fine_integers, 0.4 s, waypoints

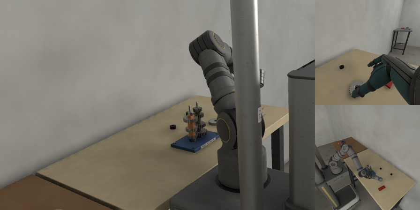R 395 -436 109, 71 20 -67, 27 -96 0, 52, tips 13 -5 105, 13 83 106, 5 36 62. Base. Camera -487 877 624, 66 -69 -31, -74 -66 -11
39455,-43645,10872,-27515,-3699,-12158,5190,1325,-476,10472,1284,8327,10558,523,3620,6227,0,0,0

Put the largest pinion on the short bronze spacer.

40684,-45011,4235,-26162,-5739,-12395,5218,1325,-466,10475,1288,8322,10560,523,3622,6239,0,8,-2
